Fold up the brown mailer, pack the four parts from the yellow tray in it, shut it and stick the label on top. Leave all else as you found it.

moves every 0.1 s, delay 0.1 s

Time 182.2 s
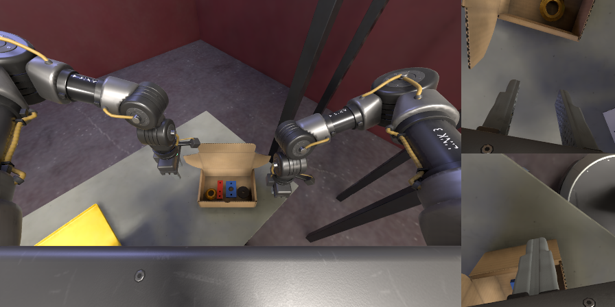C556 R543656309501600502500502400000e593559325 L454636320500600501504501400041e399541323 E500556

hold
hold
hold
R500493501500500500540
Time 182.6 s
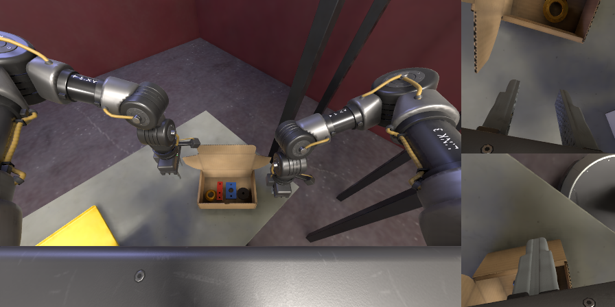C556 R542656308501600501500501400000e593559323 L454636319500600500504500400041e399541321 E500556

R499487507
R498480511
R498477511500497501500
R499477509500481501500
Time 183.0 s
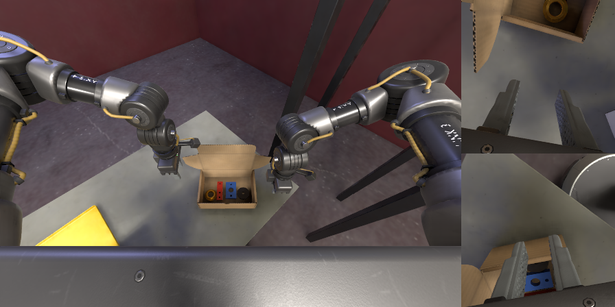C556 R542651310501600501500501400032e594555323 L454636319500600500504500400041e399541320 E500556

R499478507500462500500
R499479508500451499500e499477501
R498480509500448499500e498476501
R498480509499448500500
